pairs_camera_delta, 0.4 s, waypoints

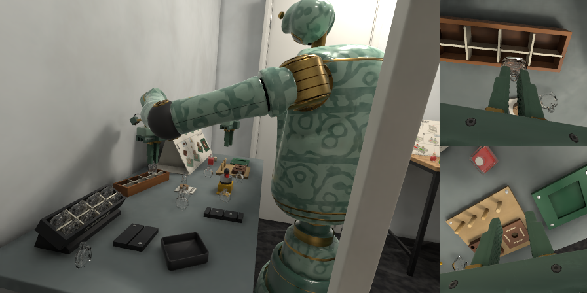R 39 -14 1166, -7 98 21, 45 -16 88, 30. L -242 48 873, -8 98 20, 57 -12 82, 11. Base. Camera 343, 8 -97 -21

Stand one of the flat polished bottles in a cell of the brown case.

R: position x=+0 y=+0 z=+0 | L: position x=-2 y=+29 z=+6 rotation rx=+0.1 ry=+0.5 rz=-0.8 grip=-11 | base forward=+0 left=+0 turn_left=-0.1
